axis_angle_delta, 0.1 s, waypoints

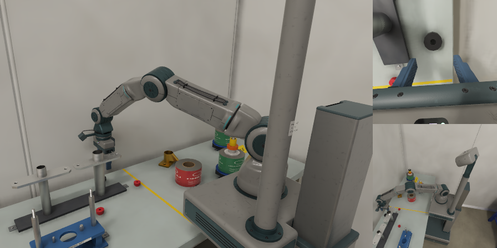R 671 278 84, 2 1 -100, 100 8 2, 65. Base. Camera -399 641 654, 76 -57 -33, -59 -81 4

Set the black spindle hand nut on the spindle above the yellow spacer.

position: -0.2 1.8 -2.3; rotation: -0.16 0.15 0.98 4.6
base: 0.0 0.0 0.0
